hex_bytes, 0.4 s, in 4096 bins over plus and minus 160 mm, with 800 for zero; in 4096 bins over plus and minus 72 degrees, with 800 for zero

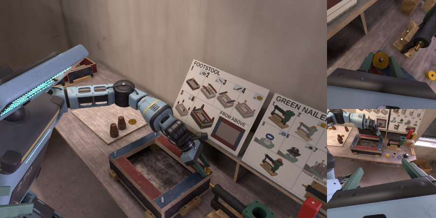R -316 459 363, 63 56 54, 76 -28 -59, 110. L 168 807 786, 58 78 -23, -37 1 -93, 45. Base. Camera 923, 0 54 84, 100 1 0

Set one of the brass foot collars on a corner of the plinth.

8008008008008008000008008008008008008006B9800800800
